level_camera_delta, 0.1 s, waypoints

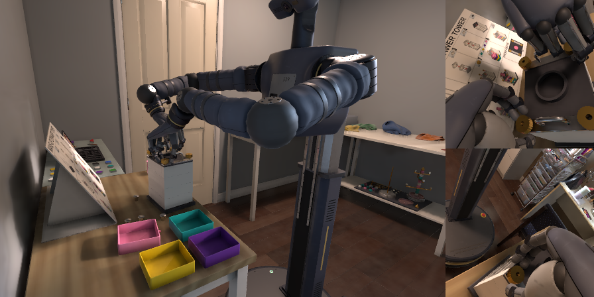R -182 247 907, 0 100 0, 90 0 -44, 29, tips 14 25 124, 24 68 125, 6 69 125, -10 40 63, -22 39 57. L -178 247 758, 0 100 0, 90 0 -44, 28, tips 17 -25 124, 24 -69 125, 6 -68 125, -10 -39 61, -22 -40 56. Base. Camera 437, 1 26 97, 100 -3 0

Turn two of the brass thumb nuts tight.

R500500499500446500499t501500500i500500500m500500500r500500502l501500502 L499500500500446500501t499501500i500500500m500500500r500500502l500500501 B500500501
